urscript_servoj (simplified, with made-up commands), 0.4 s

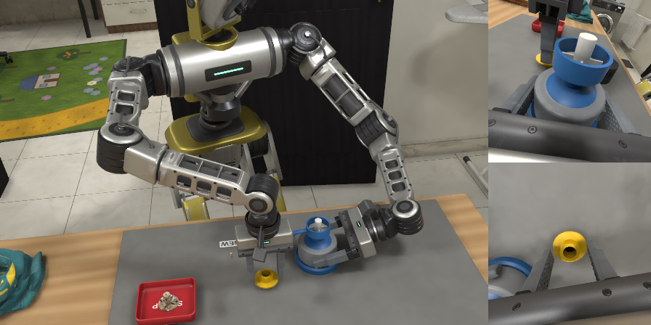R joints 91 19 -106 77 -86 75 -109, 503 -73 43, 0 0 -100, -22 -98 0, 50. L joints 48 24 -49 58 122 -83 87, 483 50 48, -26 -92 -29, -96 27 0, 84. Torso joints 329. Base. Camera 1223 -329 866, -78 25 -58, 34 94 -6
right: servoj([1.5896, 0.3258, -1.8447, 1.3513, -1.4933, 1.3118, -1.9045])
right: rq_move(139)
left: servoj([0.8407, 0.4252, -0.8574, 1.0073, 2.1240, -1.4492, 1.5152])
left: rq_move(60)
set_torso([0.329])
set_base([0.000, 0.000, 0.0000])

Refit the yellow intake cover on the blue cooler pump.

right: servoj([1.5783, 0.3216, -1.8485, 1.3428, -1.5009, 1.3019, -1.9066])
left: servoj([0.8399, 0.4232, -0.8586, 1.0023, 2.1225, -1.4499, 1.5126])
left: rq_move(83)
